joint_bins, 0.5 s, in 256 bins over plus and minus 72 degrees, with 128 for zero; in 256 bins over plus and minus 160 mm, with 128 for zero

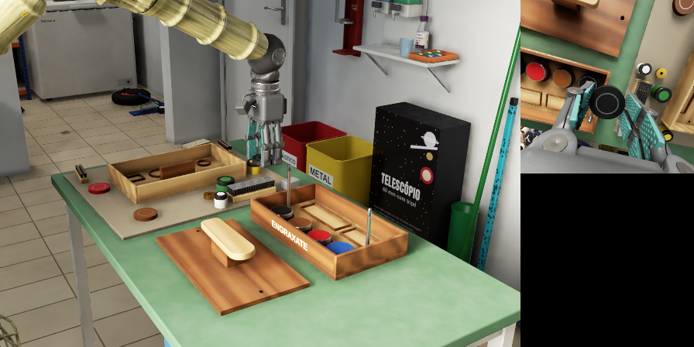R joints 136 29 21 85 -40 -63 12, 836 -346 156, -2 0 -100, -10 99 0, 53. Torso joints 526. Camera 291 -1533 633, 38 85 -37, 91 -41 0

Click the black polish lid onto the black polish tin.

124 132 127 120 128 125 117 99 128
